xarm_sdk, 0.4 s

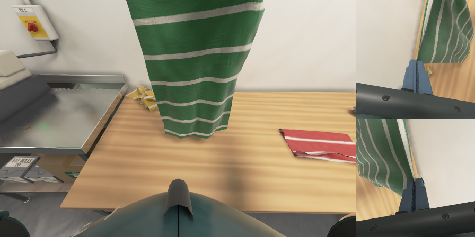R 435 -122 1328, 71 11 -70, 70 -3 71, 3. L 448 117 1328, 62 -46 -64, -71 3 -71, 2. Base. Head 0 43. Camera 112 0 1282, 73 0 -68, 0 -100 0
right.set_servo_cartesian([434.9, -121.7, 1328.1, 134.3, -5.4, 93.3])
right.set_gripper_position(20)
left.set_servo_cartesian([448.2, 117.1, 1327.9, -132.0, -17.9, -111.1])
left.set_gripper_position(13)
base.move(0.0, 0.0, 0.0)
head.move(0.1, 43.1)

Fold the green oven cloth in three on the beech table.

right.set_servo_cartesian([435.3, -132.7, 1339.3, 133.6, -4.2, 93.6])
right.set_gripper_position(12)
left.set_servo_cartesian([450.0, 123.8, 1337.9, -132.2, -17.7, -109.2])
left.set_gripper_position(0)
base.move(0.0, 0.1, 0.0)
